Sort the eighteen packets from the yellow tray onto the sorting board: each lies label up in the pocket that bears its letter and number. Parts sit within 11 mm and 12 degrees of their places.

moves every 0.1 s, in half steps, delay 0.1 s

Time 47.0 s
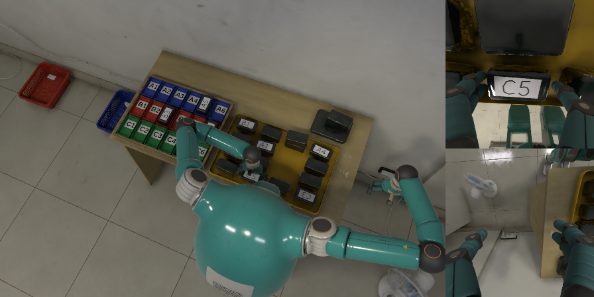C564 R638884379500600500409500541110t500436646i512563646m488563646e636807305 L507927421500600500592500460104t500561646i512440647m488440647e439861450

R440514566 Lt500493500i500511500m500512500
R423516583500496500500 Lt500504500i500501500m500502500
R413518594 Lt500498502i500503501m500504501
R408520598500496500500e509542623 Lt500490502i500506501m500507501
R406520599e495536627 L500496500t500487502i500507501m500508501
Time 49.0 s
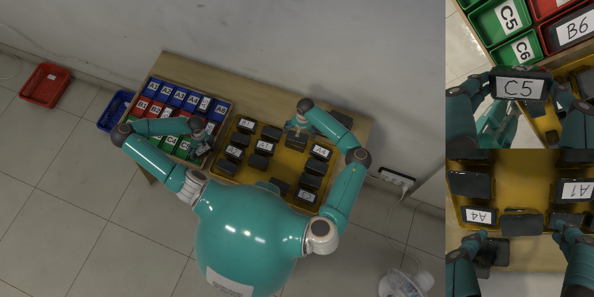C564 R561900459500600500405500531110t500436646i512563646m488563646e603835397 L446907449500600500576500565092t500556646i512447647m488447647e387818422

R500500500 L396504551501444502500
L419502538501456502500
L442502528500470500500
L470502516500484500500
L490500507
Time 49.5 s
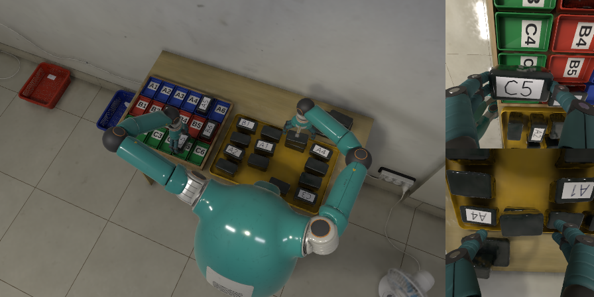C564 R561900459500600500405500532110t500436646i512563646m488563646e603835397 L423908460500600500543500590092t500556646i512447647m488447647e385807413

hold
hold
hold
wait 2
R500512504 L504514500
R498524510 L506530504
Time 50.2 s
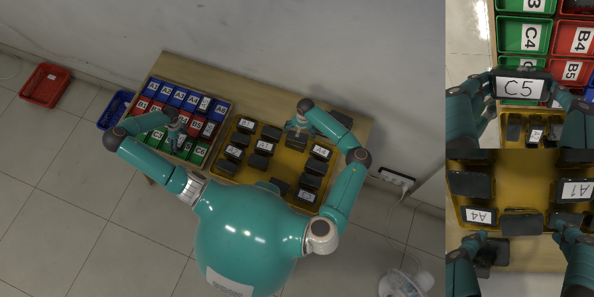C564 R561900459500600500405500532110t500436646i512563646m488563646e603834397 L422909461500600500542500591092t500556646i512447647m488447647e385807412

R497544508 L504552505
R498554505 L503564503
R501548502 L502556499
R500530500 L500534500
R499516498 L500516500
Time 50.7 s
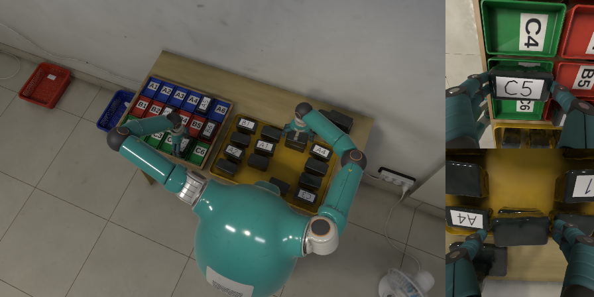C564 R561911461500600500405500532110t500436646i512563646m488563646e600841398 L423922461500600500542500591092t500556646i512447647m488447647e385817418

L500506500
L500502500
hold
hold
L500500500
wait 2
R502504504t500509500i500491500m500491500 Lt500493500i500505500m500506500
R503508507t500513500i500488500m500487500 L500498500t500499500i500500501m500500501
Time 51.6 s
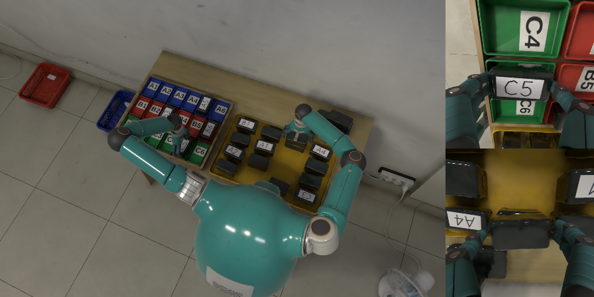C564 R560913461500600500405500532110t500436646i512563646m488563646e600842398 L423924461500600500542500591092t500556646i512447647m488447647e385818418

R501508506i500488500m500488500 Lt500501500i500498500m500498500
Rt500503500i500495500m500495500 L501496502t500503500i500497500m500497500
Rt500500501i500497501m500497501 L500480500t500504500i500497500m500497500
Rt500507502i500494501m500494501 L504460500499502498500t500507500i500493500m500492500
Rt500512501i500490501m500490501 L523448497500504489500t500511500i500486500m500485500
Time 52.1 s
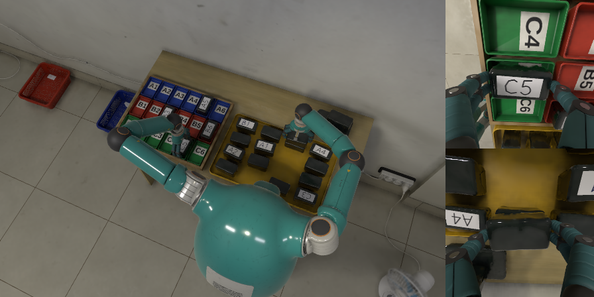C564 R561914462500600500405500532096t500442645i512555646m488555646e599843398 L423922461500600500542500591098t500560646i512444647m488444647e385817418

R502498499t500513501m500491501 L544444491499508478500
R501482497t500515500i500487500m500488500 L573450487498512466500t500507500
R499464498500500504500m500487500 L598460485497518453500
R496456495500506515500 L612464485498520446500i500499500
R494458487501512526500e539488478 L620464484499520444500
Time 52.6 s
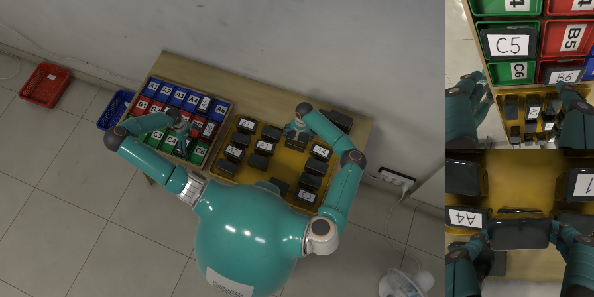C564 R561910461499600500405499531093t500443646i512554646m488554646e600841398 L440909459525597498550490586125t500572646i512430647m488429647e385810414

R491464480501518541500e556504464 L623464482498520442500
R488468473499522553500 L623464482496522443500e506536528
R488472468496526561500 L623464482496522443500e514552537
R486468469498528564500 L625462486497522440500e517566543
R485472467499528566500 L622466483498522442500
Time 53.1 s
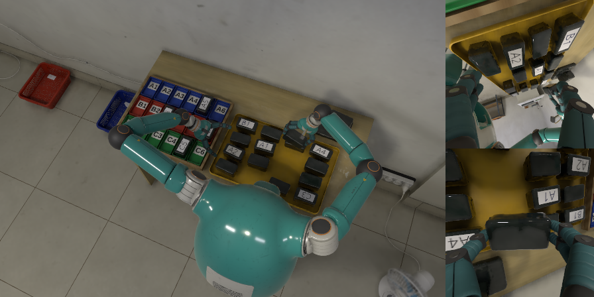C564 R557900456459591503421463548093t500442646i512554646m488553646e615844386 L475898454569571486553463576126t500572646i512430647m488429647e386818420

R483470466501526565500 L623464482498520442500
R483472466500526564500 L624464484498520442500
R482474464498528564500 L624466484498520442500
R480472465499528566500 L615470484499518448500
R480472465500526564500 L606474481498516455500
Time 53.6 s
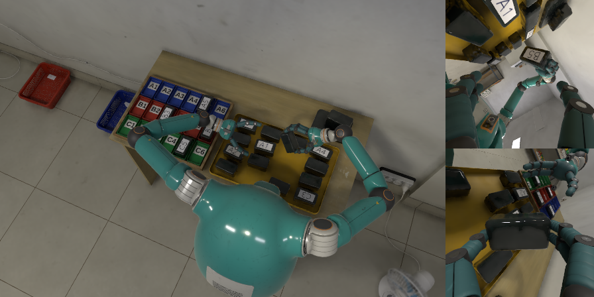C564 R551891447416551519471428564093t500442646i512553646m488553646e627862364 L510888449591524468540438567126t500572646i512430647m488429647e397847433

R481476467500524559500e487576421 L595480477499512468500
R481480473499522553500 L582488477500506480500
R487484480500516539500 L563496479
R492490486500510524500 L542502481499500498500
R495494494499504513500 L521500488
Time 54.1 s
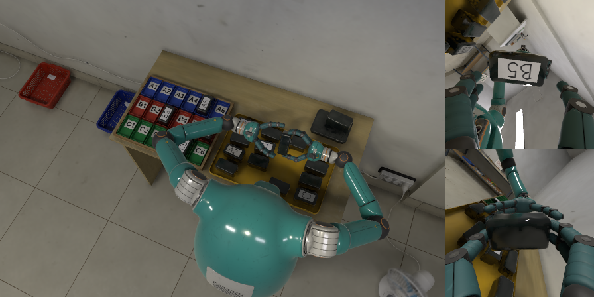C564 R547883439408505539524427565093t500442646i512553646m488553646e623882344 L535883443591500459529429564126t500572646i512430647m488429647e415867438

L507500497
L502500499
hold
hold
hold
hold
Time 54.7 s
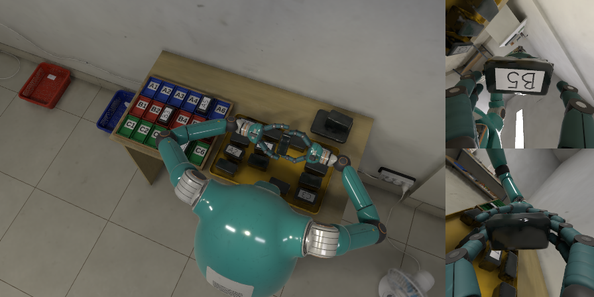C564 R546882438409500541529429564093t500442646i512553646m488553646e621885342 L538883442591500459529429564126t500572646i512430647m488429647e417868439

L502510505
L505520511499500503500e511500506
L503516507
hold
hold
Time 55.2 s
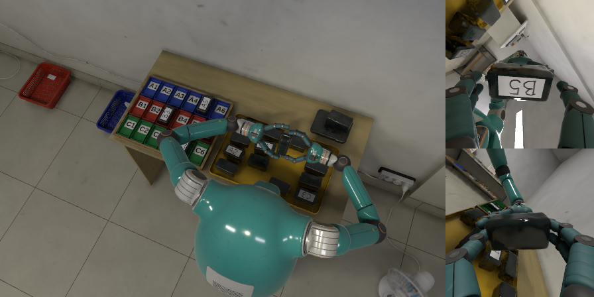C564 R546883439409500541529429564093t500442646i512553646m488553646e621885342 L539886443591500459529430565126t500572646i512430647m488429647e418868439

hold
Lt500491500i500507500m500508500
Lt500488500i500511500m500512500
Lt500489500i500511500m500511500
Lt500492499i500510499m500511499
Lt500495500i500510500m500511500
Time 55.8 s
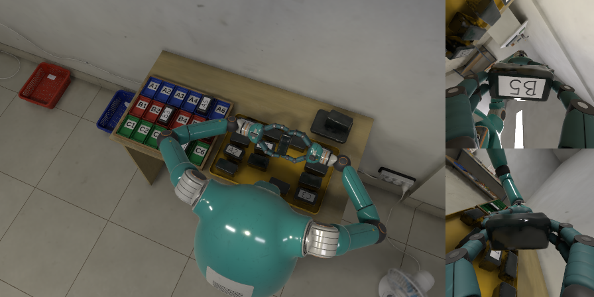C564 R546883439409500541529429564093t500442646i512553646m488553646e621885342 L538886443591500459529430565103t500560646i512441647m488441647e418868439

Lt500495500i500511500m500511500
Lt500503500i500501500m500501500
Lt500498502i500502501m500504501
Lt500491502i500506501m500507501
Lt500489502i500510501m500511501
Lt500487501i500513500m500515500
Lt500487500i500513500
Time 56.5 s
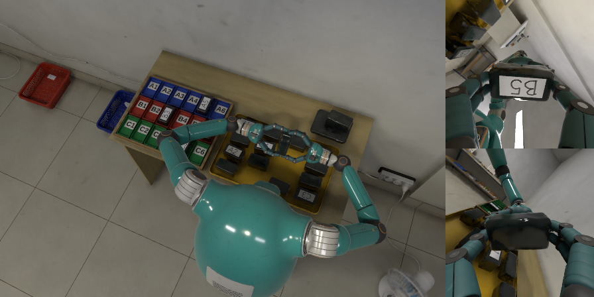C564 R546882439409500541529429564093t500443646i512554646m488553646e621885342 L538886443591500459529430565094t500558646i512447647m488447647e418868439

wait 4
Rt500508501i500494501m500494501
Rt500499500i500499500m500499500
Rt500498500i500501500m500501500
R503500497t500497500i500502500m500502500 L497498503
R519500489t500496500i500503500m500503500 L484500509502502499500
R539500480500500496500t500493500i500508500m500508500 L468500516504504500500
R562500468499496487500t500495500i500508500m500508500 L455504522513512499500
R579498456499492478500i500505500m500506500e546446466 L449508527523522498500
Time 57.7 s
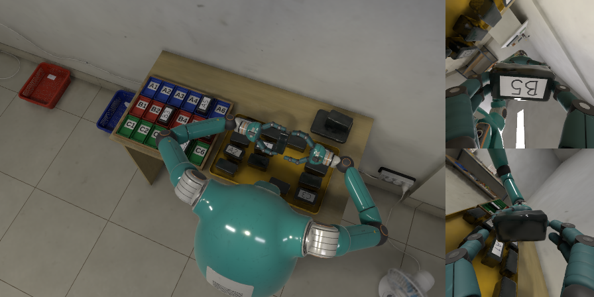C564 R551883436409501541528429564104t500437646i512559646m488558646e623883339 L535886445591501458531429563094t500559646i512448647m488447647e417867439

R590498447500486465500m500502500e557420466 L437510535534532498500
R597494437499480452500t500501500 L424514540545540498500
R603494432496476443500 L417516544551546497500
R606496429496476438500 L415516545551548497500
R610494427498476437500e531394466 L415516545551550497500
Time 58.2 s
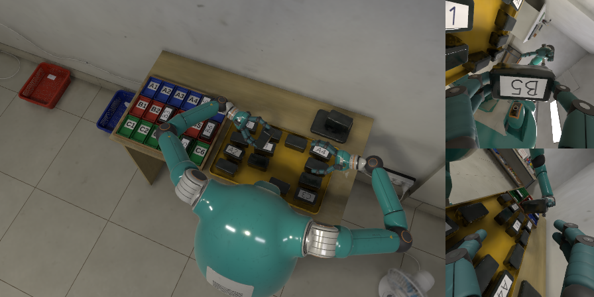C564 R576883421411536528491426567111t500435645i512564646m488564646e637862329 L515889454573519435543413523094t500559646i512448647m488448647e419859444

R609496425498474437500e522398466 L415516545554550498500
R607498426496474438500e512408464 L414516543554548498500
R606498424496476438500 L414518543554548498500
R606496424496476438500 L414516543554550498500
R605500425496476438500 L413518541552550499500e485458505
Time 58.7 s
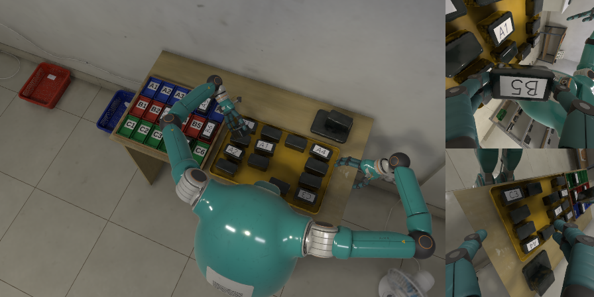C564 R607883400442581510438449559111t500435645i512564646m488564646e642835319 L490894466541553426538416460094t500559646i512448647m488448647e425849449

R603498428497476440500 L413516541552548499500e471458498
R596498431497478444500 L412516539553548496500
R578496443499482452500 L412514539553548496500
R556502458498486466500 L412518539552548499500
R533502476498492481500 L412518539552548499500
